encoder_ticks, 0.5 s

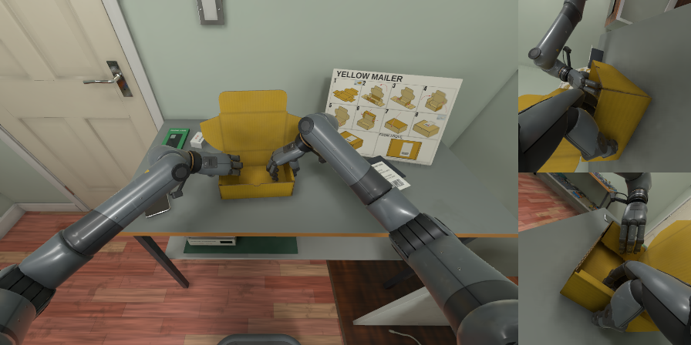R joints 43 27 -30 81 72 -83 -53, 611 -83 20, 2 -5 -100, 2 100 -5, 37, tips 16 18 124, 26 71 124, 6 72 124, -14 67 121. L joints 24 46 -31 109 69 -44 -64, 611 108 44, 60 -14 -79, 2 99 -16, 44, tips 17 -17 124, 26 -79 125, 6 -77 124, -15 -74 121. Torso joints 620. Base. Head 0 47. Camera 126 1 555, 68 0 -73, 0 -100 0
2540,2359,1711,2967,2864,1105,1451,37,16,18,124,26,71,124,6,72,124,-14,67,121,2318,2574,1690,3289,2834,1542,1318,44,17,-17,124,26,-79,125,6,-77,124,-15,-74,121,620,0,0,2048,2048,2583

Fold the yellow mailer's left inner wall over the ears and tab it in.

2539,2356,1702,2954,2857,1111,1442,35,16,21,124,26,72,125,6,72,125,-14,67,121,2290,2551,1663,3306,2644,1563,1399,23,17,-32,121,26,-70,123,6,-71,124,-15,-71,121,619,0,0,2048,2048,2583
